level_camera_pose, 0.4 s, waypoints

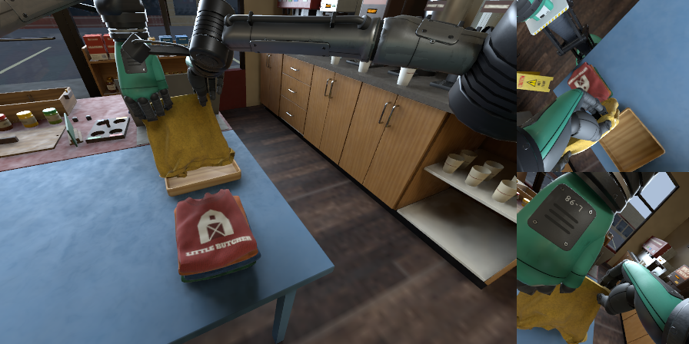R -128 175 497, -12 93 35, -29 -37 88, 4, tips 13 40 122, 21 59 125, 3 59 125, -12 54 122, -28 56 109. L -241 183 455, -19 81 55, -26 -58 77, 3, tips 19 -40 123, 21 -59 126, 3 -57 125, -12 -52 122, -28 -54 109. Base. Head -6 30. Camera 498, 1 61 79, 100 -1 0
R468544374488593535471463588004t500500500i500500500m500500500r500500500l500500500 L440546364481581555474442577003t500500500i500500500m500500500r500500500l500500500 B500500500 E500500

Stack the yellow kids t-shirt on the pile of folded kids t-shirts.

R467544374488593535471463588000t504514494i499489496m500495498 L439546364481581555473442577000t499483493i500512496m501504498r500501500 B500477491
